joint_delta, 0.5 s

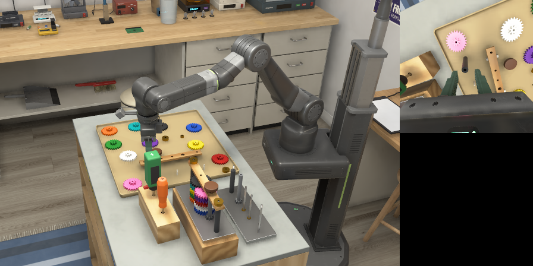R joints -29 53 40 1 87 30, 652 274 128, 0 0 -100, -2 -100 0, 34. Torso joints 393. Base. Camera 676 1633 1084, -12 -83 -55, -99 12 3

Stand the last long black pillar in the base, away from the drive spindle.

R498516536500447502500 B500500500
